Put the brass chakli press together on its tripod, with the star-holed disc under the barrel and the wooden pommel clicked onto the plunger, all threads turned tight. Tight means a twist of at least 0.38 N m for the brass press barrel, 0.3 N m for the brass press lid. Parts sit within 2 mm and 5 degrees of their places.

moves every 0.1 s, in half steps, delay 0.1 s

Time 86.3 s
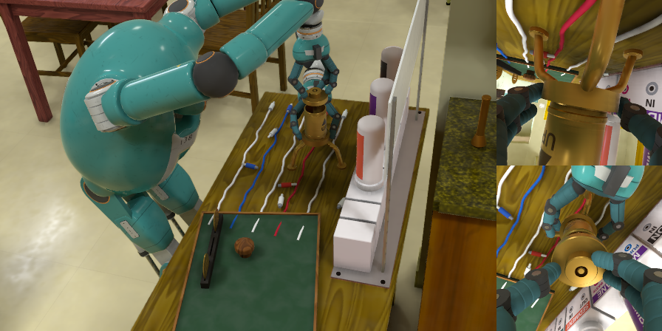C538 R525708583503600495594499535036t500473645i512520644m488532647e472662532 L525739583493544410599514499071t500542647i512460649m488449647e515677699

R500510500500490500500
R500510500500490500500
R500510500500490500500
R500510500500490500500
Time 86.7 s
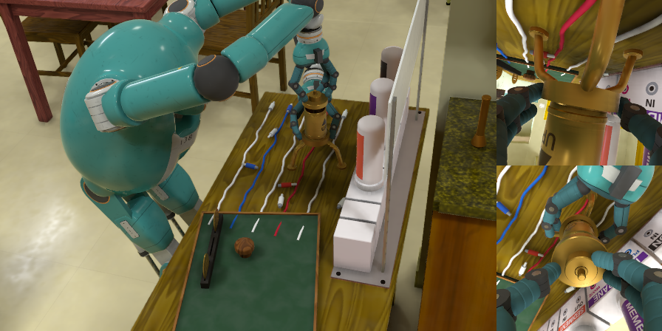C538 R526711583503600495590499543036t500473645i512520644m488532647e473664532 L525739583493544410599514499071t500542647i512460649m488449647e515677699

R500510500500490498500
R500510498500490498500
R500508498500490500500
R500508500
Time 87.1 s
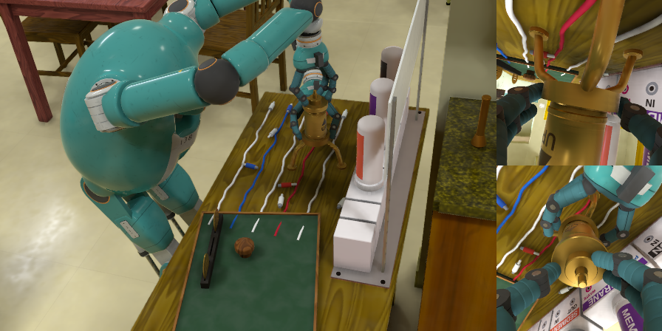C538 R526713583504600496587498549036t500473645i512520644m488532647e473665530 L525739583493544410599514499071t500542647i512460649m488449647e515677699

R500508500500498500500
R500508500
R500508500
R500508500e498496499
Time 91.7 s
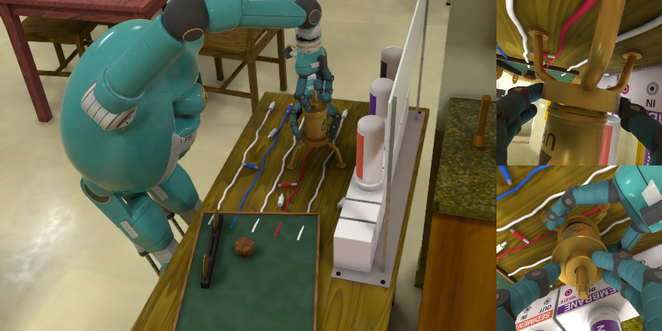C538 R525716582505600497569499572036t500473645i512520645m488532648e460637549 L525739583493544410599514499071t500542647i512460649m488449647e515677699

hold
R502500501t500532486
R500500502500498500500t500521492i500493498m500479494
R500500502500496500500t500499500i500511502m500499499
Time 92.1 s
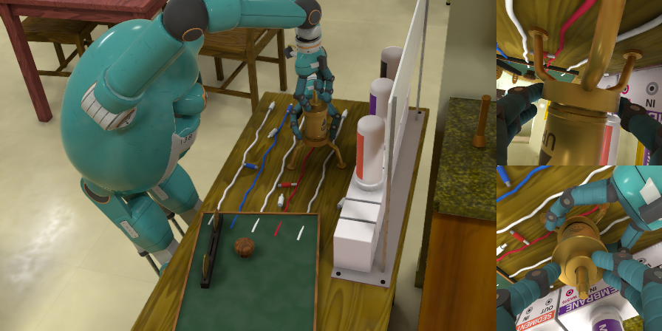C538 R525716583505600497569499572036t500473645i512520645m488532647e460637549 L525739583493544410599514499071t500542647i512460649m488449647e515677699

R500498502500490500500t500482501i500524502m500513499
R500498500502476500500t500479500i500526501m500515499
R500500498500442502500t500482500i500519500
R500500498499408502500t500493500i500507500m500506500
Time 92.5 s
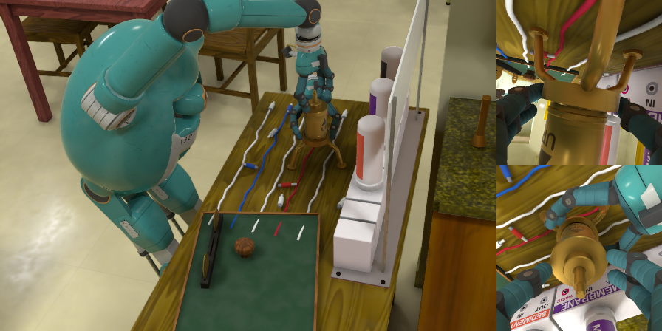C538 R526715583506600498558498581069t500456646i512542647m488543647e460638546 L525739583493544410599514499071t500542647i512460649m488449647e515677699

R502500500499392502500
R500500500499388504500
R500500500499388504500t500501500e516528480
R500500500497390503500
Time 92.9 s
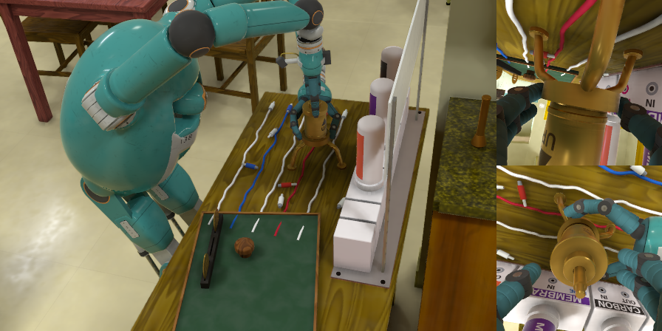C538 R525715583502600501482499598077t500452646i512546647m488546647e464645539 L525739583493544410599514499071t500542647i512460649m488449647e515677699

R500500500496388501500
R500500500496388501500
R500500500496388501500
R500500500498390499500
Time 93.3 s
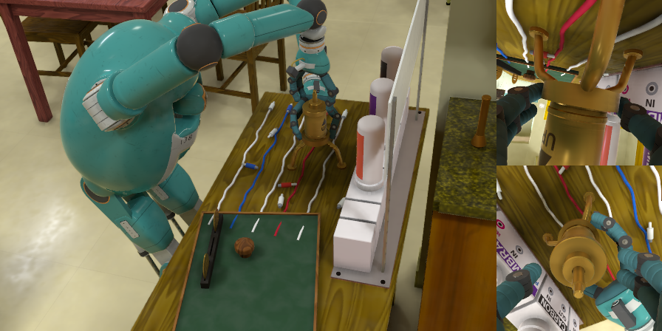C538 R525715583500600500415500553076t500453646i512546647m488546647e467650536 L525739583493544410599514499071t500542647i512460649m488449647e515677699

R502500500500390498500e507518488
R500500498500390500500
R500500500498388500500
R500502500498388499500
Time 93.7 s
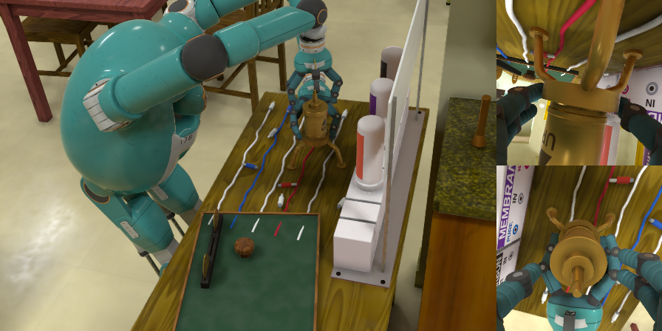C538 R525715583500600500404500474076t500453646i512546647m488546647e469655534 L525739583493544410599514499071t500542647i512460649m488449647e515677699

R500502500500388498500
R500500500500390500500e508520492
R500500500498388500500
R500500500500388498500
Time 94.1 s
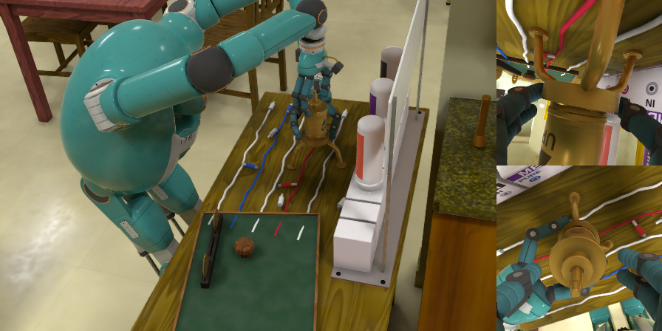C538 R526715583500600500455500411076t500453646i512546647m488546647e471660532 L525739583493544410599514499071t500542647i512460649m488449647e515677699

R500500500500388500500e507516496
R500500500500388500500
R500504500498390499500
R502508500498388499500
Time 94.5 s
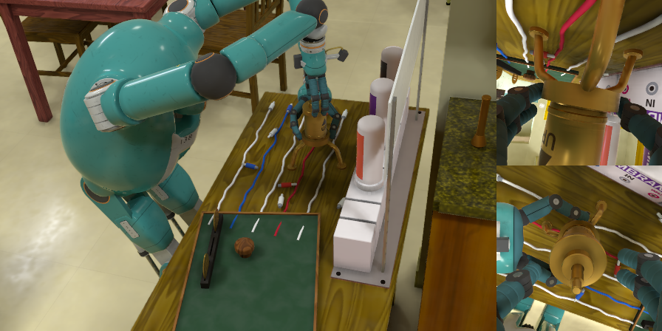C538 R526715583500600500536500407076t500453646i512546647m488546647e472664530 L525739583493544410599514499071t500542647i512460649m488449647e515677699

R500508500500388500500
R500510500500390500500e505518495
R500510500500390498500e505514497
R500508500500388498500e505516497
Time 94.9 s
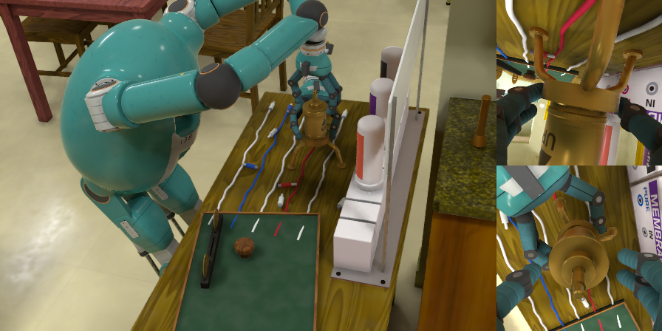C538 R526718583500600500593500463076t500453646i512546647m488546647e474668529 L525739583493544410599514499071t500542647i512460649m488449647e515677699

R500508500498388500500e508518498
R500510500498392500500e506520499
R500504502500406500500
R500502500500430500500
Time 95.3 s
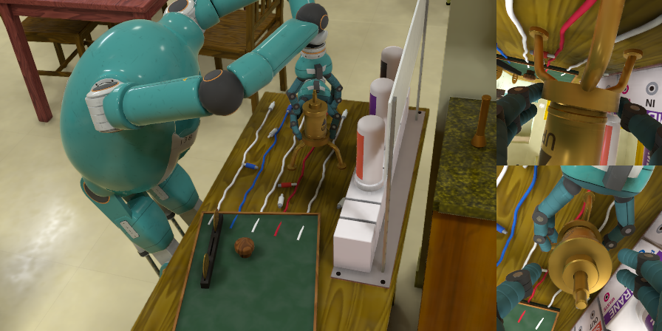C538 R526719583500600500591500542076t500453646i512546647m488546647e475672529 L525739583493544410599514499071t500542647i512460649m488449647e515677699

R500500500500460500500
hold
hold
hold
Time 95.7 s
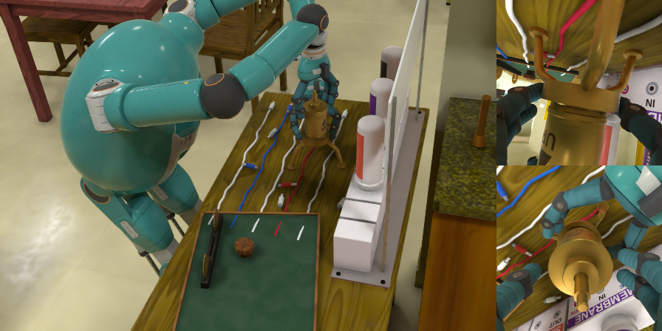C538 R526719583500600500577500564076t500453646i512546647m488546647e475673529 L525739583493544410599514499071t500542647i512460649m488449647e515677699

R500500500500502500500t500504500i500495500m500495500
R500500500500504500500
R500500500500506500500t500504500i500495500m500495500
R500500500500508500500t500504500i500495500m500495500
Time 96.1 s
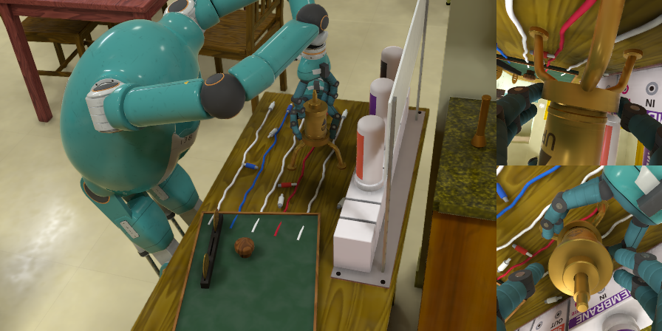C538 R526719583500600500579500562068t500457646i512542647m488542647e475673529 L525739583493544410599514499071t500542647i512460649m488449647e515677699

R500500500500510500500t500504500i500495500m500495500
R500500500500514500500t500505500i500495500m500495500
R500500500500530500500t500505500i500495500m500495500
R500500500500550500500t500505500i500500499m500495500
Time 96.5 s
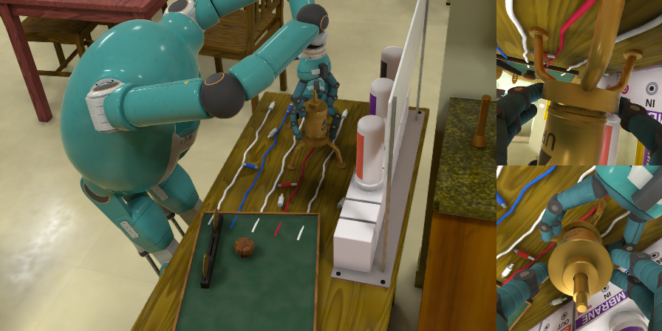C538 R526719583500600500586500550059t500462646i512538647m488537647e475672529 L525739583493544410599514499071t500542647i512460649m488449647e515677699

R500500498500576500500t500506499i500496499m500496499
R500500498500598500500t500519495i500485497m500486497e496484499
R500500498500608500500t500531490i500475494m500476494
R502498500502610500500t500534488i500472493m500473493
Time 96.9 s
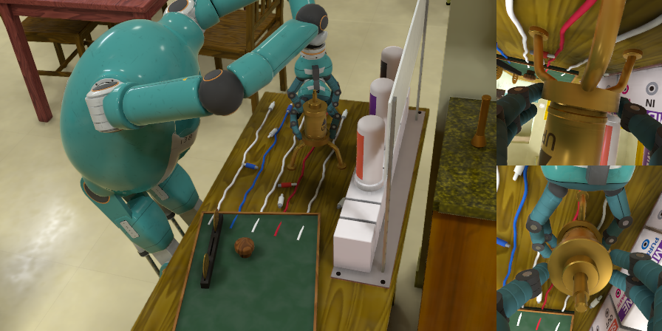C538 R526719583500600500599500487055t500464645i512536646m488535646e474670529 L525739583493544410599514499071t500542647i512460649m488449647e515677699

R501498498502608500500t500535488i500471493m500472493e495480503
R501498498502608500500
R501498498500610502500m500473493
R501498498500608502500t500536487
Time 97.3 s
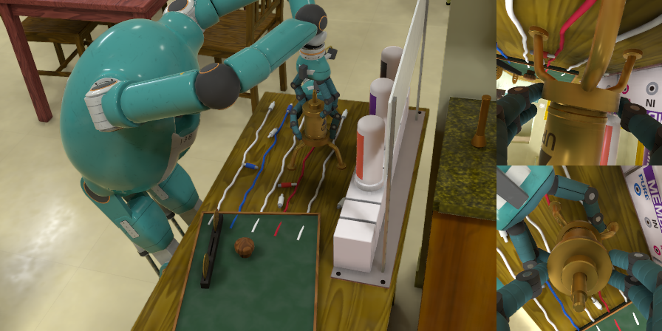C538 R525719583500600500559500419054t500464645i512536646m488534646e473666530 L525739583493544410599514499071t500542647i512460649m488449647e515677699

R501498498500608500500e490480502
R501498498502610500500
R501498498502608500500
R501498496500608500500
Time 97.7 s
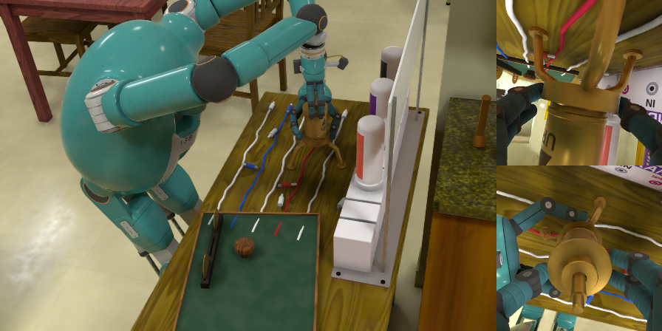C538 R525719583500600500483500402054t500464645i512536646m488534646e472663531 L525739583493544410599514499071t500542647i512460649m488449647e515677699

R501498498500608502500e489476507
R500498498502608501500
R500498498502610500500
R499498496500610500500
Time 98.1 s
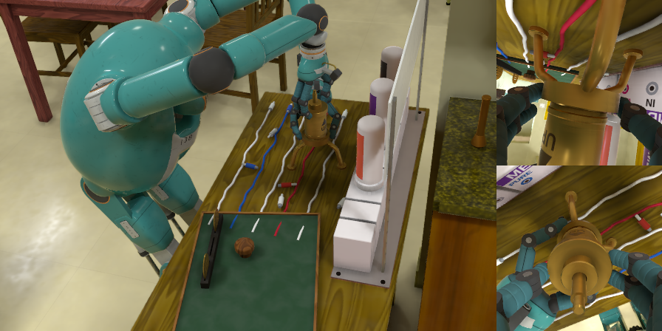C538 R526720583500600500417500444054t500464645i512536646m488534646e470658532 L525739583493544410599514499071t500542647i512460649m488449647e515677699

R500500498500610500500
R500498498500608500500e490476511
R498498499502608500500
R498498499502608500500
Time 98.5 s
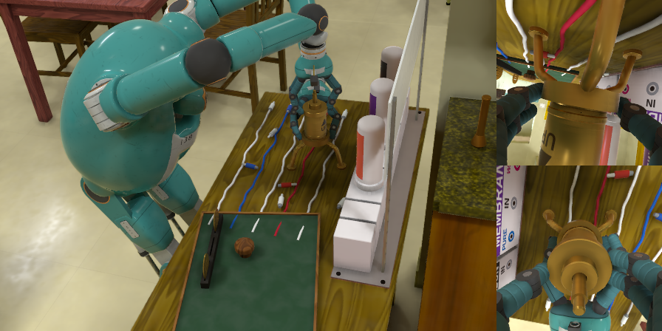C538 R526720583500600500402500522054t500464645i512536646m488534646e469654535 L525739583493544410599514499071t500542647i512460649m488449647e515677699

R498498499502608500500e489474515
R498498499500608500500
R496498501500608502500
R496498501500606502500
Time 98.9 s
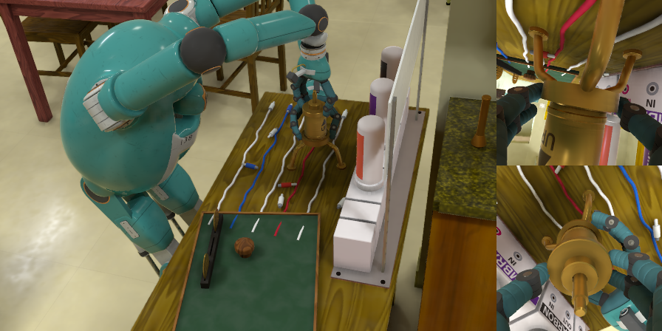C538 R526720583500600500448500586054t500464645i512536646m488534646e467649538 L525739583493544410599514499070t500542647i512460649m488449647e515677699

R498498500500594500500
R496498501500580500500
R496498501500574500500e490478519
R497498503500572500500
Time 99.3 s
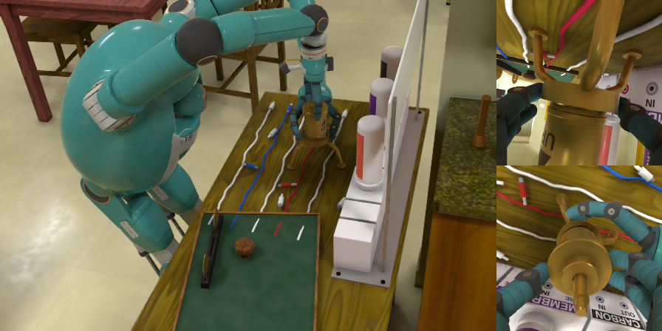C538 R526720583500600500510500600054t500464645i512536646m488535646e465645542 L526739583493544410599514499070t500542647i512460649m488449647e515677699

R497498503500570502500
R497498503502570501500
R499498502502568500500
R500500500500482500500 L500500500500500500500
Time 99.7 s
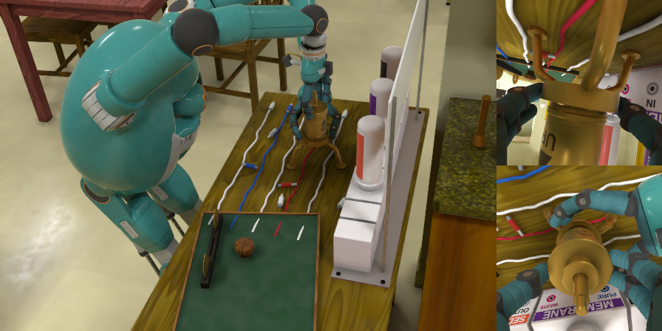C538 R526720582500600500557500582054t500464645i512536646m488535647e464642545 L525739583492544410599514498070t500542647i512460649m488449647e515677699

hold
R500500500
hold
hold
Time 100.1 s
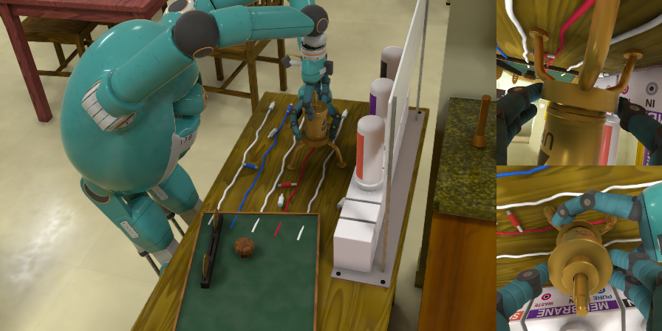C538 R526720582500600500540500592054t500464645i512536646m488535647e464644543 L526739583493544410599514499070t500542647i512460649m488449647e515677699

R500500500500516500500
R500500502500532500500
R500500502500538500500
R500500502500536500500
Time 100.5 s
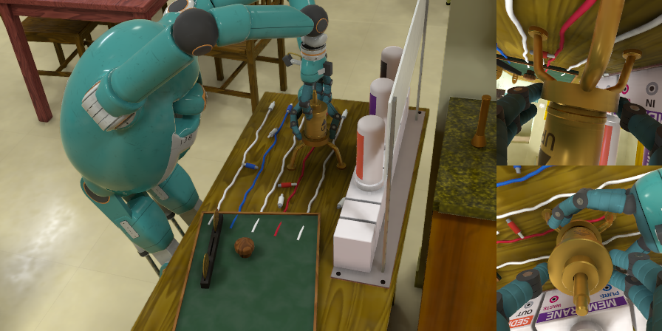C538 R526720583500600500556500583054t500464645i512536646m488535647e464642545 L525739583492544410599514498070t500542647i512460649m488449647e515677699

R500500500500524500500
hold
R502500501500504500500
hold
